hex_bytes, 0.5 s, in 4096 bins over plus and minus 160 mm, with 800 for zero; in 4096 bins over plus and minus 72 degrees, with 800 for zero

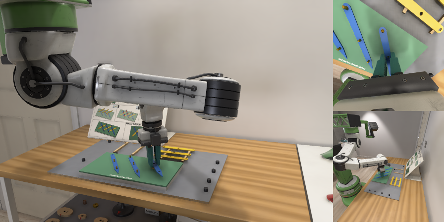R -60 407 862, 0 100 0, 95 0 32, 15. Base. Camera 461, -1 25 97, 100 4 0

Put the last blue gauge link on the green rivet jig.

805803890800800800FFF800800800
